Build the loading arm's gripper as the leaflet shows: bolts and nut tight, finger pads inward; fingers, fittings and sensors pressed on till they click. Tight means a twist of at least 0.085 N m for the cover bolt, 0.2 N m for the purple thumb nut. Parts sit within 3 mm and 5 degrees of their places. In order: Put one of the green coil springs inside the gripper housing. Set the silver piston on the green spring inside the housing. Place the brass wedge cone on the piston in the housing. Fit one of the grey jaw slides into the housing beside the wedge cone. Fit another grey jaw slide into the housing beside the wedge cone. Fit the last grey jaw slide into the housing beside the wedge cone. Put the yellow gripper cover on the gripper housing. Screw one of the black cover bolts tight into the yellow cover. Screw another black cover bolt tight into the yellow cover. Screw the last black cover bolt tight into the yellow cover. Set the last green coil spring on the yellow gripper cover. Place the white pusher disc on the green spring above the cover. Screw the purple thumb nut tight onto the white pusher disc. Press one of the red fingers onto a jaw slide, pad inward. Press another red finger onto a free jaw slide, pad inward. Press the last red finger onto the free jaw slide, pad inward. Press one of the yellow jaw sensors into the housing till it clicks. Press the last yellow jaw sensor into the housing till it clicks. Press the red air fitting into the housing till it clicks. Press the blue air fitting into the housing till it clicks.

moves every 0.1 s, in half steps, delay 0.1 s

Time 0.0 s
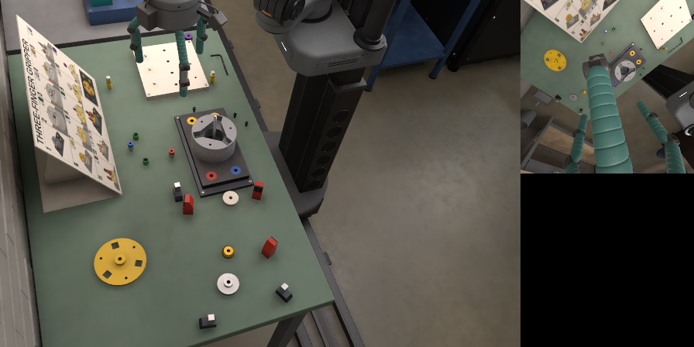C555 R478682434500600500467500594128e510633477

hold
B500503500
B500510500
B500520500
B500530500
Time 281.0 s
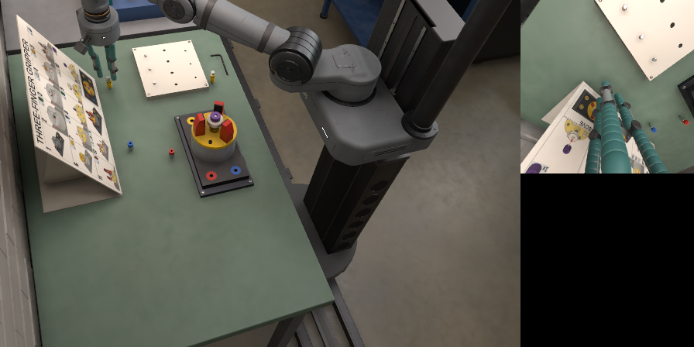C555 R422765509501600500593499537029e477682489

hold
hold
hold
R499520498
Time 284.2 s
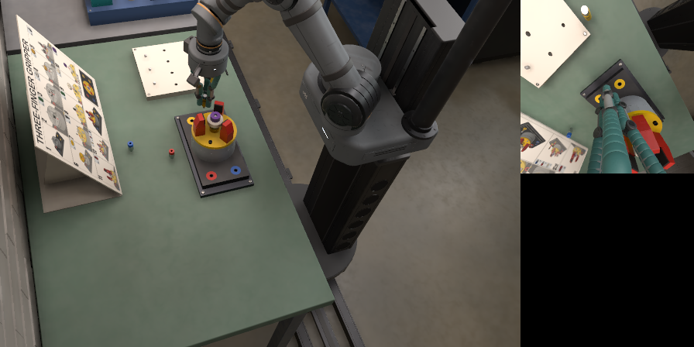C555 R495762486498600500593501538012e529647464

R525524492
R508520498
R502510499
hold
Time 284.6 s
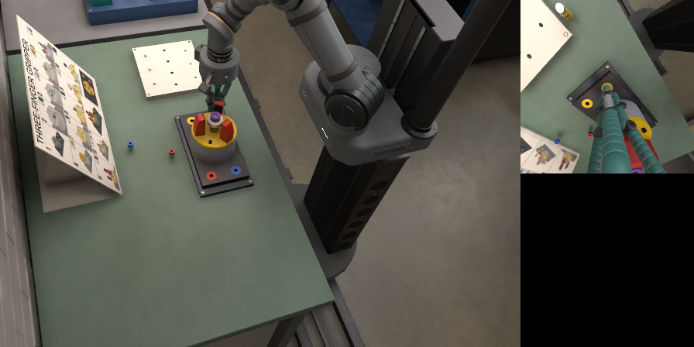C555 R501766484500600500593500538012e532647464

hold
hold
R499506498
R499512498
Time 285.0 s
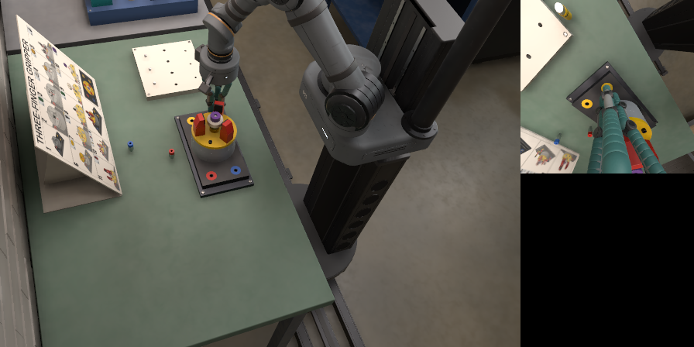C555 R501766484500600500593500538012e532647464

R499516498
R500518500
R500516500
R500518500
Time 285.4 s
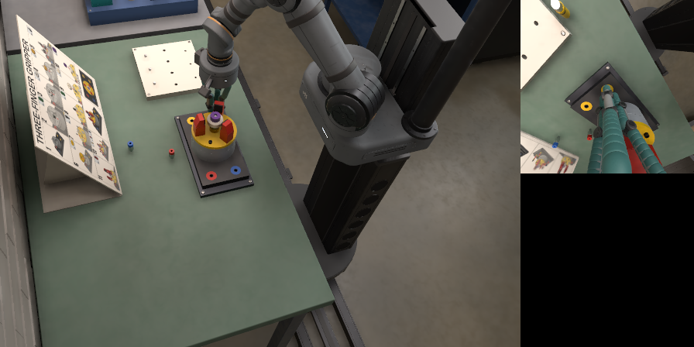C555 R501770484500600500593500538012e530649465

R500510500
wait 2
R499502498
R499498498
hold
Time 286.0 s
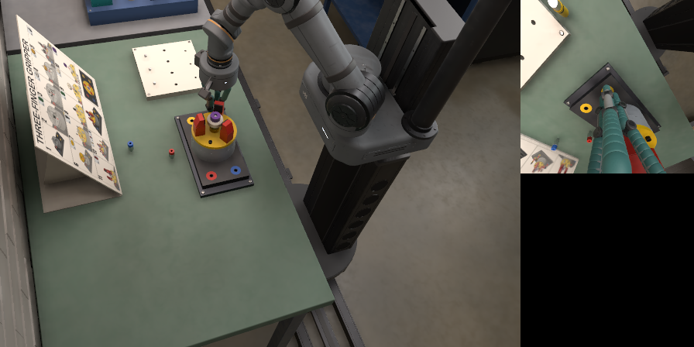C555 R501771484500600500593500537012e530649465

hold
R500498500500500500514
R500498500500500500508
hold
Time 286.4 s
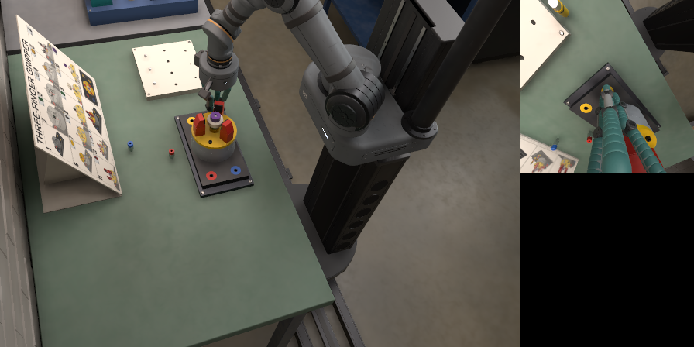C555 R501770484500600500593500538019e530649465

hold
R500490500
R500472500e515486491
R499450503e527478486
